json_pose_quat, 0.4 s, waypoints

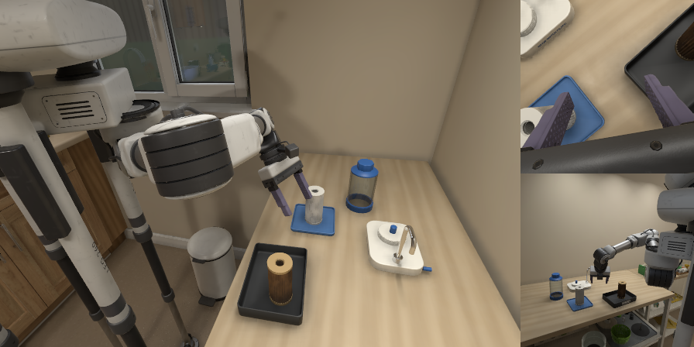R 594 -92 147, 31 -43 -85, -82 -57 -1, 80. Base. Camera 406 -607 555, 16 85 -50, 97 -22 -6
{"arm": {"position": [0.594, -0.092, 0.147], "rotation": [0.125, 0.851, -0.445, 0.249], "gripper": 0.080}, "base": [0.000, 0.000, 0.000]}

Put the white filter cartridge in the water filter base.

{"arm": {"position": [0.659, 0.002, 0.138], "rotation": [0.086, 0.912, -0.256, 0.309]}}
